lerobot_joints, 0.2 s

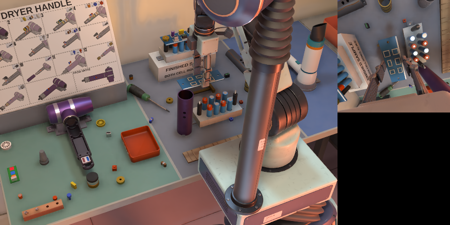R joints -12 34 -21 111 20 38 70, 492 -39 106, 1 0 -100, -100 1 -1, 55. Torso joints 345. Base. Camera -633 562 1125, 67 -29 -68, -39 -92 0
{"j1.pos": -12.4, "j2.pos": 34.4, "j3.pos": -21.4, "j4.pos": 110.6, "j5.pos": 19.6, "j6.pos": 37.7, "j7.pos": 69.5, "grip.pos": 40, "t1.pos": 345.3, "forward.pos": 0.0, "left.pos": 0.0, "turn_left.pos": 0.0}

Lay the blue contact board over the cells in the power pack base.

{"j1.pos": -13.6, "j2.pos": 28.0, "j3.pos": -23.3, "j4.pos": 116.6, "j5.pos": 17.5, "j6.pos": 38.3, "j7.pos": 69.5, "grip.pos": 33, "t1.pos": 345.2, "forward.pos": -0.1, "left.pos": 0.0, "turn_left.pos": 0.0}
